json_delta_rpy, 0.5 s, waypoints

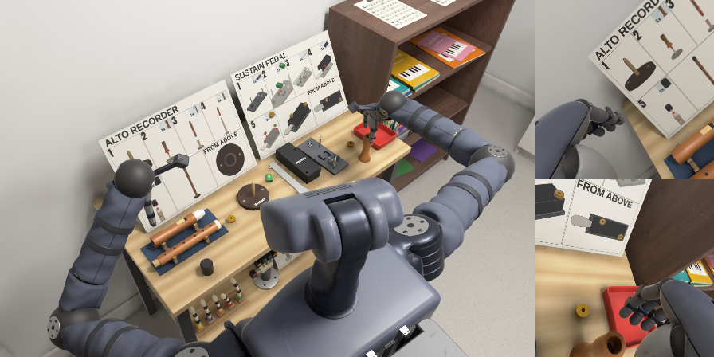R 541 -597 860, 0 0 -100, 84 -55 0, 55, tips 14 12 124, 21 82 125, 4 82 125, -12 83 122, -28 85 109. L 536 144 1005, 0 0 -100, -100 0 0, 96, tips 15 12 123, 21 -106 124, 4 -106 125, -13 -107 122, -28 -104 102. Camera -166 257 1813, 56 -37 -74, -55 -83 0

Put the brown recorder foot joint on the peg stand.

{"right": {"position": {"x": 0.5, "y": 0.4, "z": -25.9}, "rotation": {"roll": 0.2, "pitch": -0.1, "yaw": 16.1}, "grip": 0.48, "thumb": {"thumb_x": 0.9, "thumb_y": 3.9, "thumb_z": -0.3}, "index": {"index_x": 0.0, "index_y": -4.6, "index_z": 0.0}, "middle": {"middle_x": 0.0, "middle_y": -3.9, "middle_z": 0.0}, "ring": {"ring_x": 0.0, "ring_y": -3.9, "ring_z": 0.0}, "little": {"little_x": 0.0, "little_y": -4.7, "little_z": 0.0}}, "left": {"position": {"x": -0.2, "y": 0.0, "z": 0.2}}}
